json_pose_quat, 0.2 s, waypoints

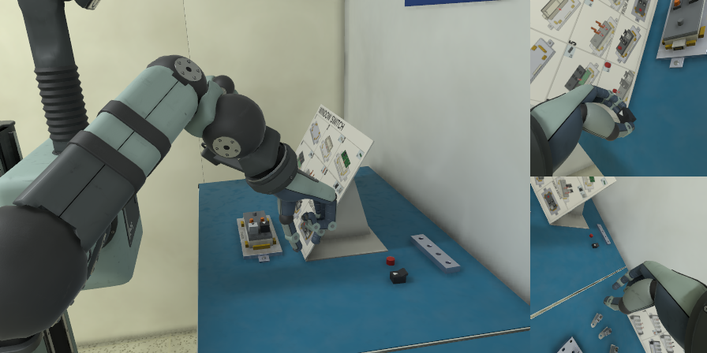R 399 -261 233, 1 0 -100, 94 33 1, 8, tips 12 25 105, 13 54 105, 5 36 62, -8 34 55. L 429 437 84, -14 10 -98, -84 51 17, 25, tips 13 -20 104, 20 -58 105, 5 -58 105, -9 -36 47. Base. Camera 279 -763 517, 13 93 -35, 99 -16 -6
{"right": {"position": [0.399, -0.261, 0.233], "rotation": [0.004, 0.577, 0.817, 0.004], "gripper": 0.008, "thumb": [0.012, 0.025, 0.105], "index": [0.013, 0.054, 0.105], "middle": [0.005, 0.036, 0.062], "ring": [-0.008, 0.034, 0.055]}, "left": {"position": [0.429, 0.437, 0.084], "rotation": [0.038, 0.487, -0.869, -0.079], "gripper": 0.025, "thumb": [0.013, -0.020, 0.104], "index": [0.020, -0.058, 0.105], "middle": [0.005, -0.058, 0.105], "ring": [-0.009, -0.036, 0.047]}, "base": [0.000, 0.000, 0.000]}

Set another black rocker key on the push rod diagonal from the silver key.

{"right": {"rotation": [0.003, 0.577, 0.817, 0.005], "thumb": [0.013, 0.025, 0.105]}, "left": {"position": [0.427, 0.417, 0.084], "rotation": [0.043, 0.557, -0.826, -0.074], "gripper": 0.010, "thumb": [0.013, -0.033, 0.101], "index": [0.019, -0.051, 0.103], "middle": [0.005, -0.051, 0.103], "ring": [-0.009, -0.035, 0.048]}}
